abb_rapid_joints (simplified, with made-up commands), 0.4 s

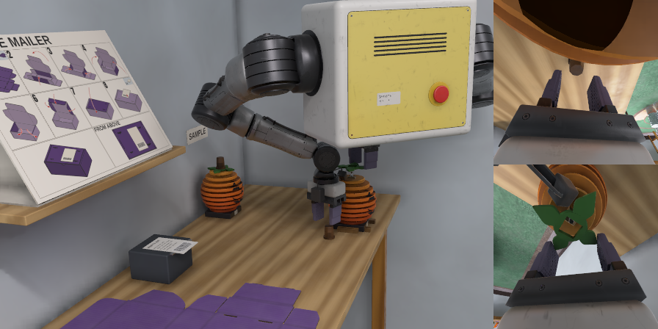R joints 64 44 -86 123 67 -88 -17, 394 -162 190, 0 0 -100, 100 9 0, 66. L joints 74 9 -121 108 62 -65 47, 324 -13 65, 0 0 -100, -88 -47 0, 46. Torso joints 432. Base. Camera -1031 609 592, 93 -27 -24, -29 -95 -5
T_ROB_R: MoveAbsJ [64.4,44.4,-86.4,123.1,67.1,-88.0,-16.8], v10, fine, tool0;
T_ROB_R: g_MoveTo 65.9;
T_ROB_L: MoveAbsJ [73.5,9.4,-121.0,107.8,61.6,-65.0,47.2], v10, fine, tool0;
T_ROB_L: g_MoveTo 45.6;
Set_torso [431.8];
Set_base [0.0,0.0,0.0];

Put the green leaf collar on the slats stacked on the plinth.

T_ROB_R: MoveAbsJ [62.1,43.5,-87.7,121.0,63.9,-86.1,-17.0], v80, fine, tool0;
T_ROB_R: g_MoveTo 56.2;
T_ROB_L: MoveAbsJ [73.5,9.4,-120.9,107.8,61.7,-64.9,47.1], v10, fine, tool0;
Set_base [0.2,0.0,0.0];
